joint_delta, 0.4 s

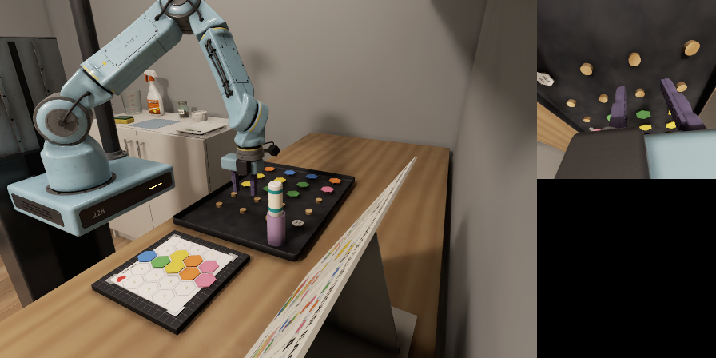R joints -53 48 -41 115 43 44 53, 484 185 842, 1 1 -100, -100 -1 -1, 43. Torso joints 517. Base. Camera 883 -437 1184, -45 80 -39, 88 48 -2

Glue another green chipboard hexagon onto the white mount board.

R418545491408468558620500 B500500500
